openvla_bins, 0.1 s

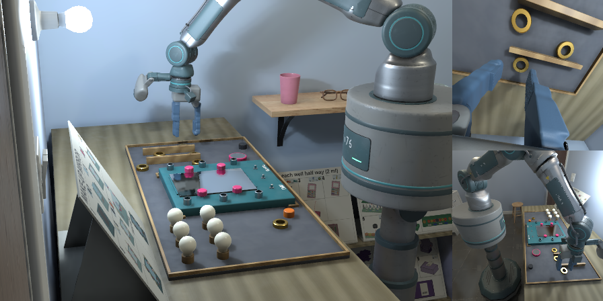R -148 -57 1944, -7 94 33, -97 1 -23, 45. Base. Camera 663, 1 -94 -34

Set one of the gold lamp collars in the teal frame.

128 132 129 128 129 128 128 128 128 128
